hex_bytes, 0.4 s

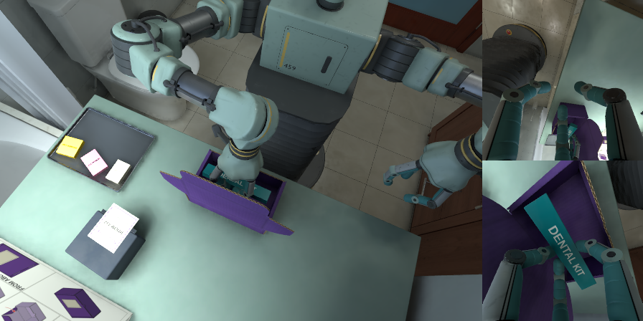R 12 638 210, -9 98 -19, 99 11 10, 26, tips 0 -19 144, 28 14 148, -12 0 142. L 375 565 195, -20 98 -1, 35 6 -93, 44, tips 0 30 147, 26 -15 147, -26 -15 147. Base. Camera 745, 4 92 40, 100 -4 0

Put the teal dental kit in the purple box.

7EC7EE943800800800EC28008008007E38257F67E97D07F4800800800800800800B13800800800800800800800800800800800800
